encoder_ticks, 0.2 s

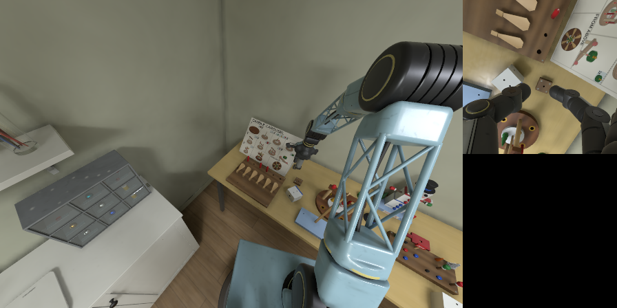R joints 3 33 1 110 5 33 -3, 698 -6 1025, 7 6 -100, 100 -6 6, 28, tips 0 -26 175, 30 125 157, 0 25 178, -30 124 157. Torso joints 609. Base. Camera 17 224 1759, 66 17 -73, 25 -97 0
2082,2425,2061,3300,2108,2427,2017,28,0,-26,175,30,125,157,0,25,178,-30,124,157,609,0,0,2048

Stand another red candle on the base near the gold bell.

2093,2463,2133,3245,2074,2458,1885,28,0,-27,175,30,124,157,0,25,178,-30,124,158,609,0,0,2048
